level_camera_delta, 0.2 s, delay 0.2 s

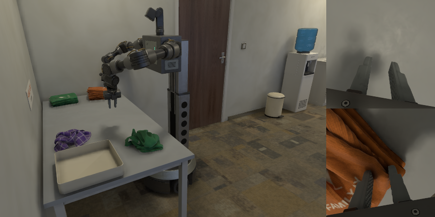R -601 594 2187, -6 99 -15, 36 16 92, 26. L -367 522 1434, -13 97 23, 89 1 47, 28. Base. Camera 1454, -1 36 93, 100 2 0

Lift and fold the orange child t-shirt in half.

R499503496500500500489 L500500500 B500500500
